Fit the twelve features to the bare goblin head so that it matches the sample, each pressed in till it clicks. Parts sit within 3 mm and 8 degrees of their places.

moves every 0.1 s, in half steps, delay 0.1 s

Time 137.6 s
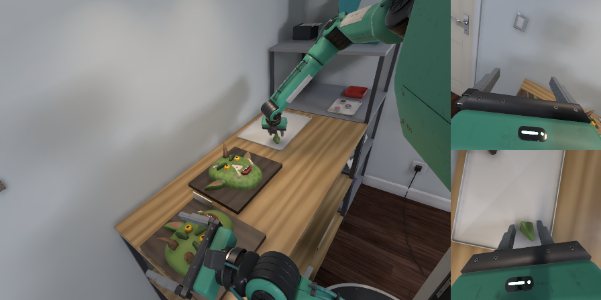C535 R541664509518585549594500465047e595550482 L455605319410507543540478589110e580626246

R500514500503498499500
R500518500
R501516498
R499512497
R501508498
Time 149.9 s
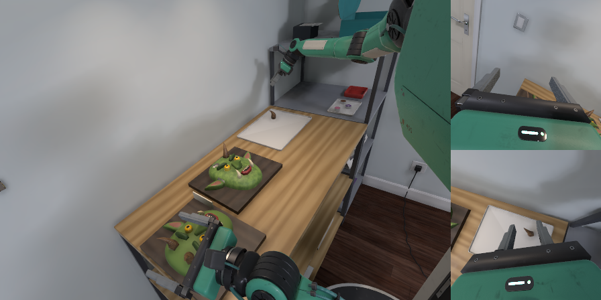C535 R543620567440579511518500598045e614565476 L455605319410507543540478589110e579627246

R502520497e496526502 Le486526500
R502526497e497532501 Le483530500
R502530497e497534501 Le480534501
R502532497e496538502 Le478538500
R502534497e496540502 Le477540501
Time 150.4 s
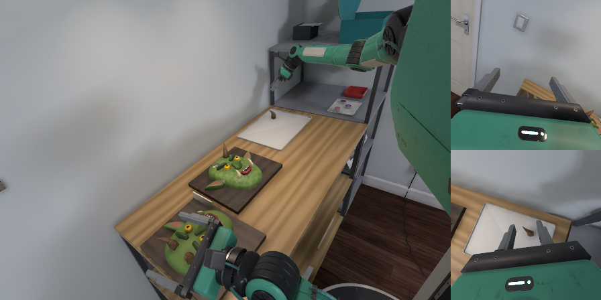C535 R543628567440579511518500598045e615572476 L455605319410507543540478589110e576635245

R502538497e494542501 Le474540502
R502538497e494540501 Le473538504
R502540497e494542501 Le475540505
R502538497e494542501 Le474540506
R502538497e494542501 Le471538507
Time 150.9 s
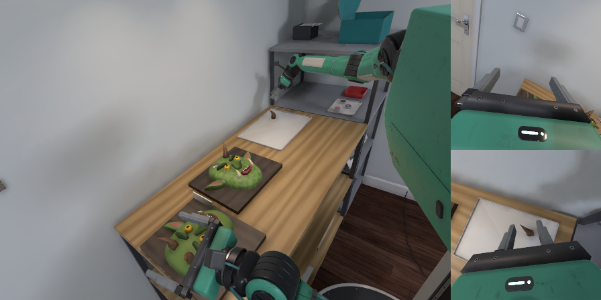C535 R543639567440579511518500598045e614584476 L455605319410507543540478589110e569646245

R502536497e497540501 Le471538507
R502534497e497538501 L502500497e471538507
R502532497e499538502 Le470536509
R502528497e497534501 Le472532510
R502522497e496528502 Le477524509
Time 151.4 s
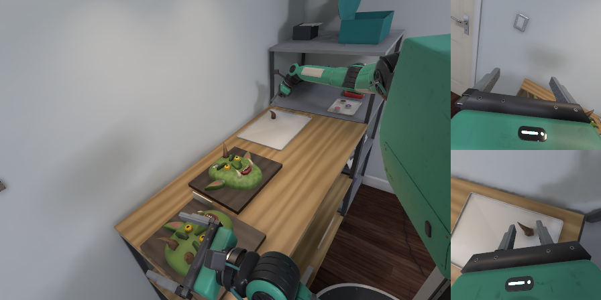C535 R543650567440579511518500598045e615595476 L455605319410507543540478589110e562656246

R502518497e494522501 Le483520508
R501514496e494518501 Le486516507
R501510496e496512502 L502500497
R502504497e494508501
Re494504501
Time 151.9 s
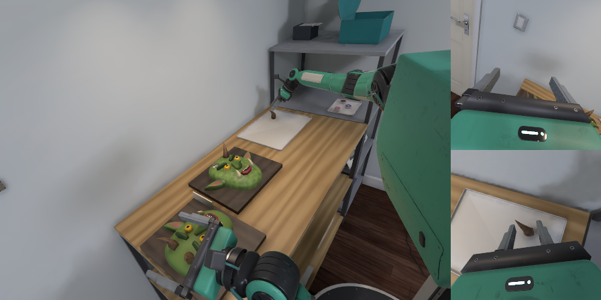C535 R543656567440579511518500598045e615600476 L455605319410507543540478589110e557661248

hold
hold
R502514497
R504530498500498500500 L501500498
R505540496
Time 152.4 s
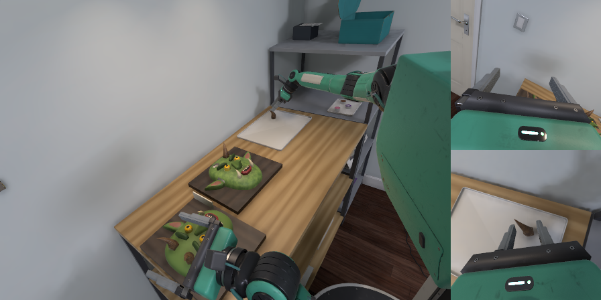C535 R544659567440579511517500598045e614601476 L455605319410507543540478589110e557661248

R502536497501498498500
R501530496
R501518496
R502508497
R502502497
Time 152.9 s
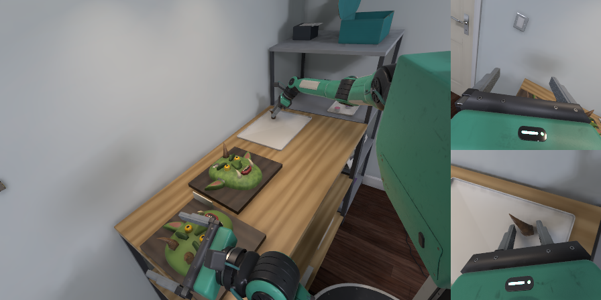C535 R544667567441580510516499599045e609605475 L455605319410507543540478589110e557661248

hold
hold
R502496497500500500460
R502496497500500500460
R502496497500500500463
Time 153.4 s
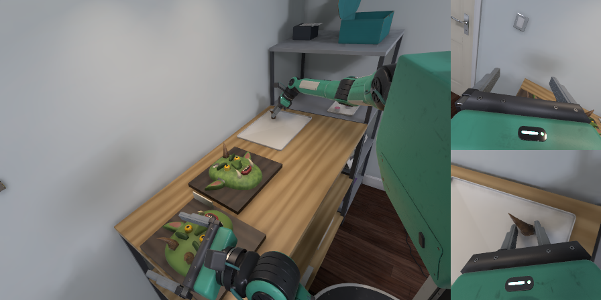C535 R544667567441580510516499599029e609605475 L455605319410507543540478589110e557661248

hold
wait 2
R500478490500492500500
R493460481500482500500
R484450467500466500500
R477450455500450500500
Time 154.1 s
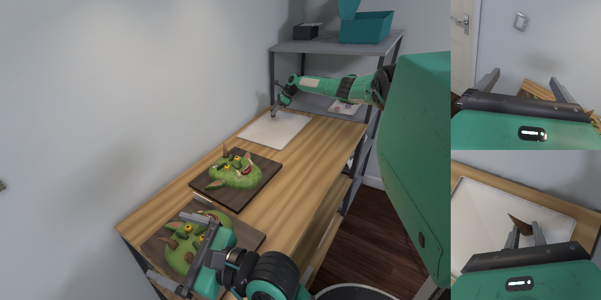C535 R543662565440580504506500600028e609604476 L455605319410507543540478589110e557661248

R473454448499442502500
R474460446499442502500
R475464447500442500500
R475468447500442500500
R475470447500442500500
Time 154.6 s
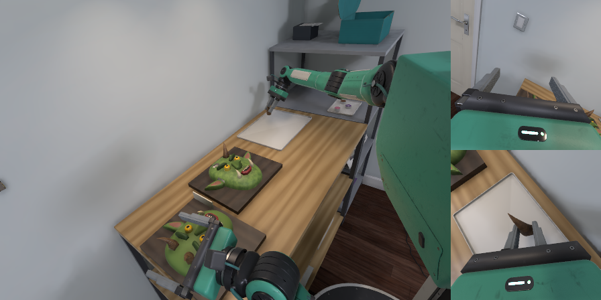C535 R535652552446580473455499589028e599598479 L455605319410507542540478589110e557661248

R478470447500442500500
R480474448501442498500
R480476448501442498500
R479476449500442500500
R482476452500442500500
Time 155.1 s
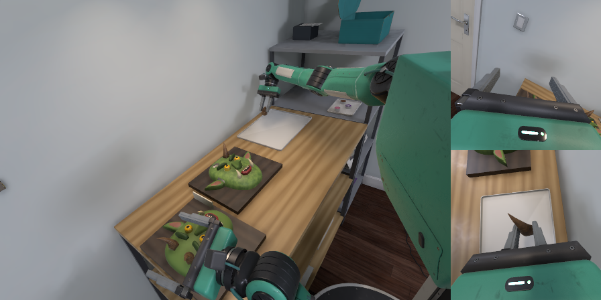C535 R529646539469580449414500552028e582592480 L455605319410507542540478589110e557661248

R482478452500442500500
R484478453500444500500
R486482457500450500500e479488495
R490486464501460498500e495480504
R492488468500464500500e495476504
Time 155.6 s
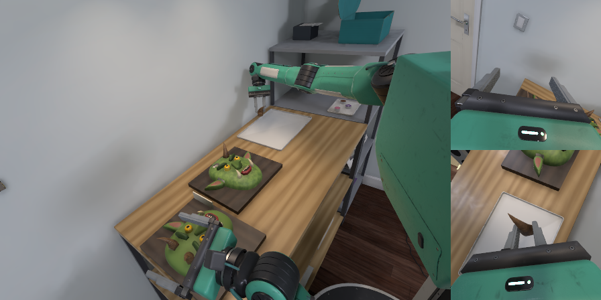C535 R524642528498580441400500503028e569588478 L455605319410507543540478589110e557662248

R489486466499458502500e488476499
R485484461500450500500e483472500
R483484457500446500500e483470500
R485484458500444500500e484472499
R485484461500444500500e482474498
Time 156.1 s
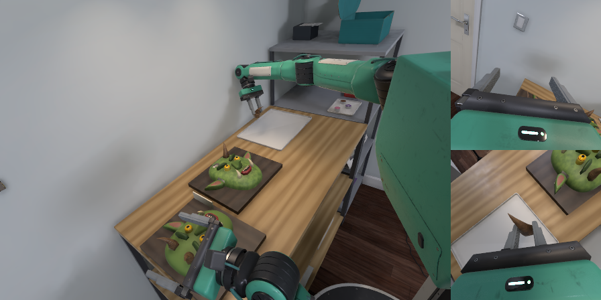C535 R520638519524580446409500459028e568580480 L455605319410507542540478589110e557662248

R483484462500444500500e483478496
R483486462500442500500e482480498
R481486463501442498500e481482497
R479486464501444498500e479486495
R479488464500444500500e483492496
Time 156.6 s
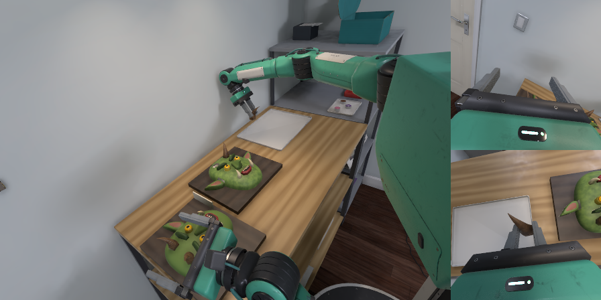C535 R514635509549580467444501417028e566574480 L455605319410507543540478589110e557662248

R480488465500444500500e488494497
R478488465500444500500e489490495
R476490467500444500500
R475490466500442500500
R475490466500444500500
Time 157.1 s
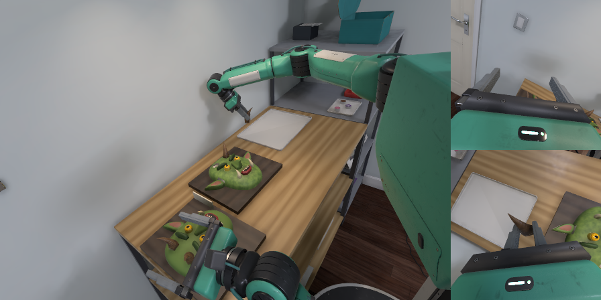C535 R507633500560580498495501400028e563571479 L455605319410507543540478589110e557662248

R473490465500444500500
R472492467500444500500
R470494465500442500500
R470494465500442500500e492488497
R470494465502444501500
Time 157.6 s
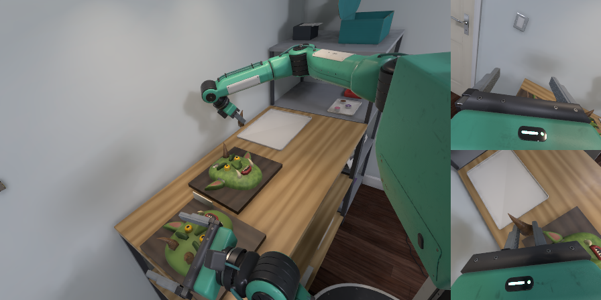C535 R499632492552580530549501413028e561570479 L455605319410507543540478589110e557662248

R469494464502444501500
R470496463500444500500
R470498463500444500500
R467498463500442500500
R465500462500442500500
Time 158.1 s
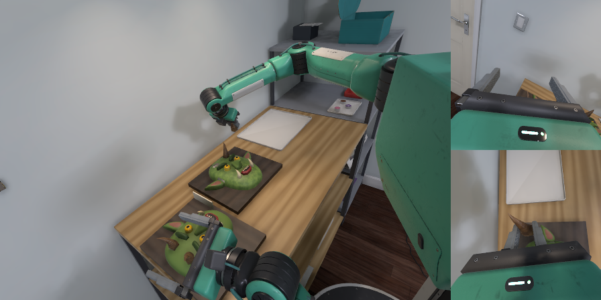C535 R490631482529580553587501451028e560568478 L455605319410507543540478589110e557662248

R466500460500444500500e494492498
R468502459500444500500
R466504458500444500500
R466508458500442500500
R467510456499444502500
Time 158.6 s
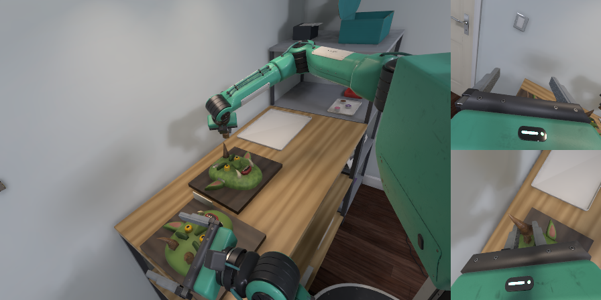C535 R480633472498579561600500503028e561567478 L455605319410507543540478589110e557662248

R465512455499442502500
R467516453500442500500
R467522453500444500500e500500500
R468530451499442502500
R471542454499446502500
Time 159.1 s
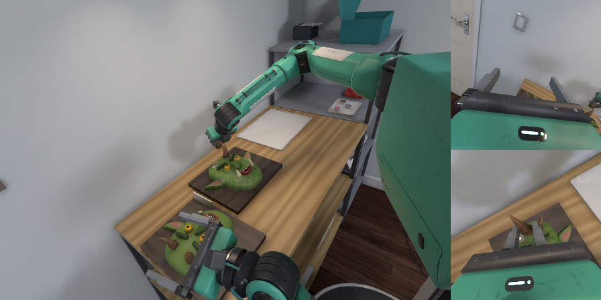C535 R469638460467579551583500555028e562567479 L455605319410507543540478589110e557662248

R477556463500456500500
R485554473500470500500
R493540486499486502500
R499522494
R502508497
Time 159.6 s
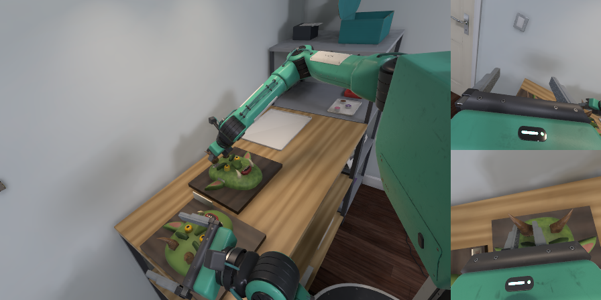C535 R464651453453579539563500577028e561571478 L455605319410507543540478589110e557661248

hold
R503498499
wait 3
R503496499
hold
R501498498
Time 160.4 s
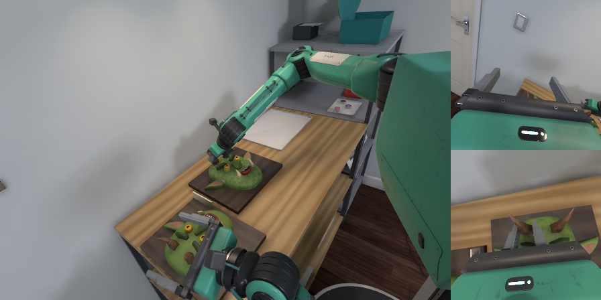C535 R464652453453579539564500577028e561572478 L455605319410507543540478589110e557661248

R501498498
hold
R501498498502498501500
R502500497
R503504495
R503508495
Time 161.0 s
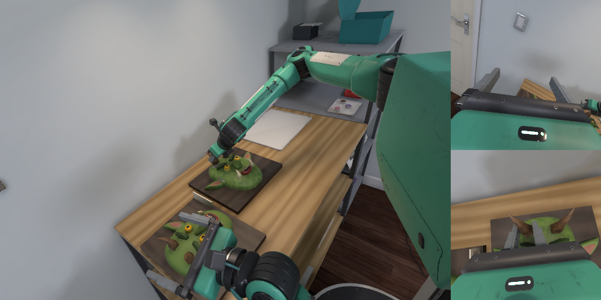C535 R465652453453579539563500578028e561572478 L455605319410507543540478589110e557661248

R502510497
R502512497
R501514498
R501514498
R502512497
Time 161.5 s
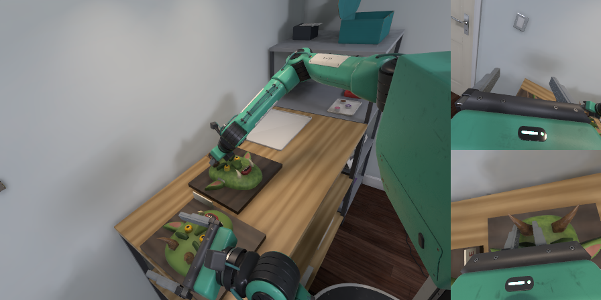C535 R465656453453579539563500578028e560574478 L455605319410507543540478589110e557661248

hold
R502506497501500498500
hold
hold
R504508498
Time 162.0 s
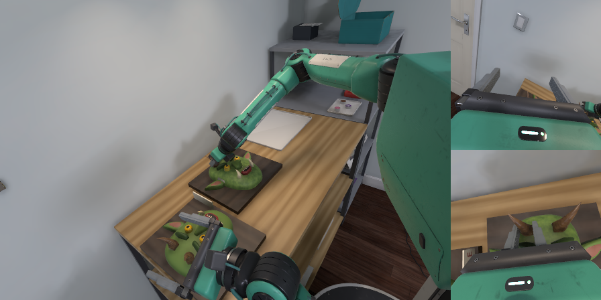C535 R465657453453579540563499577028e560574478 L455605319410507543540478589110e557661248

R504512498
R504516498
R501518498
R501518498
R502516497
R502510497
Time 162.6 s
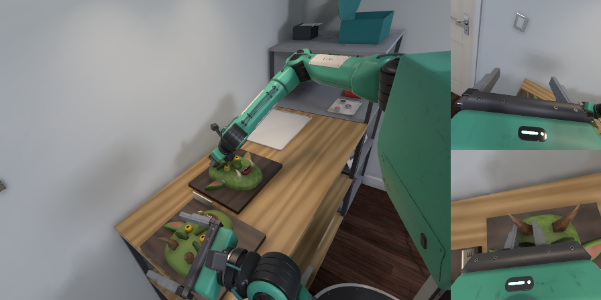C535 R465657453452578540563499577028e559575477 L456605319410507543540478589110e557661248

R502502497
R502498497e497490501
R502494497
R502492497
hold
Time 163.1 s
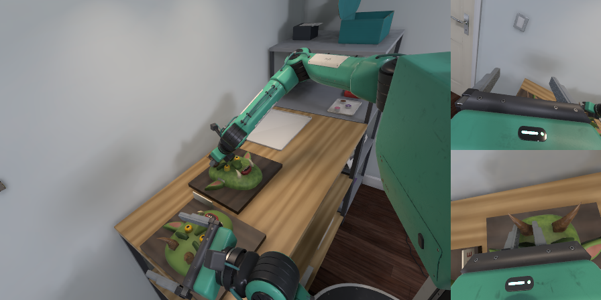C535 R465657453453579540563499577028e559573478 L455605319410507543540478589110e557662248

hold
hold
R502492497500500500515
hold
hold
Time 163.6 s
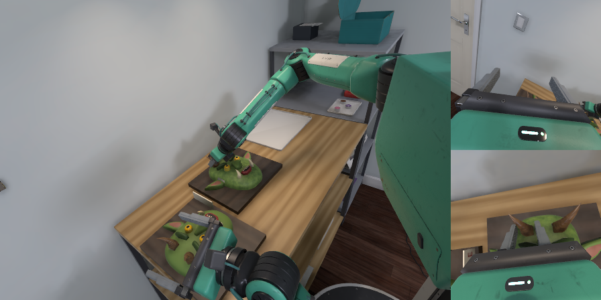C535 R464656453453579539563499577043e559573478 L455605319410507543540478589110e557662248

hold
R501492498
R501478498
R501460498
R501442498
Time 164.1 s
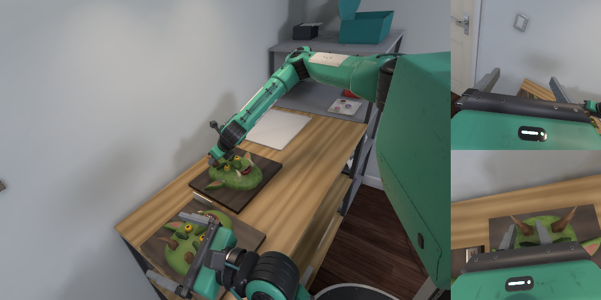C535 R465653453453579539563499578043e560572478 L455605319410507543540478589110e557662248

R508434496
R518438491
R525444488500500500537
R525444488
R537444481
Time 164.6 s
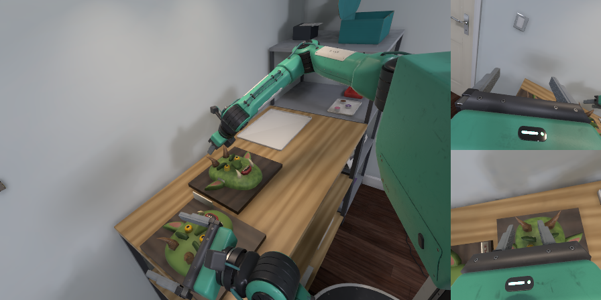C535 R468637451453579539563500577062e566568480 L455605319410507543540478589110e557662248

R557442473
R558446472502500501500
R541458479
R521476487
R507490493
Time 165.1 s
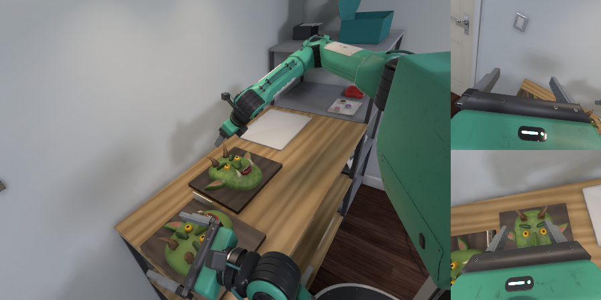C535 R480624445452579539563499578080e575565483 L455605319410507543540478589110e557662248

hold
hold
hold
hold
hold
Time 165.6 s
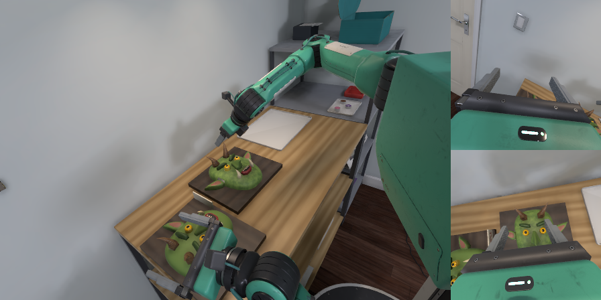C535 R480624445453579539563499577080e575564483 L455605319410507543540478589110e557662248

hold
hold
hold
hold
hold
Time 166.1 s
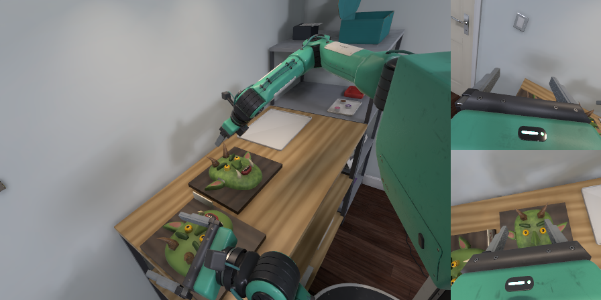C535 R480624445453579539563499577080e575564483 L455605319410507543540478589110e557662248

done
